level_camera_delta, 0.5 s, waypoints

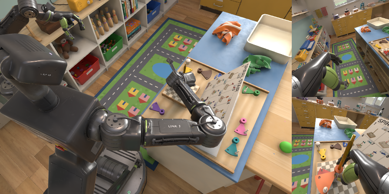R 161 834 637, -13 92 38, 94 -1 33, 23, tips 15 25 124, 24 62 125, 6 63 125, -10 43 56, -22 41 51. L -375 566 757, 31 94 -13, -41 0 -91, 63, tips 15 -8 125, 24 -86 126, 6 -86 125, -10 -40 66, -21 -39 59. Base. Camera 1713, -5 84 54, 100 6 0

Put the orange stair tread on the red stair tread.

R500512500500499500485t501514497i499494498m500496499r500500500l500500500 L500500500500500500501t500501500i500500500m500500500r500500500l500500500 B500500500
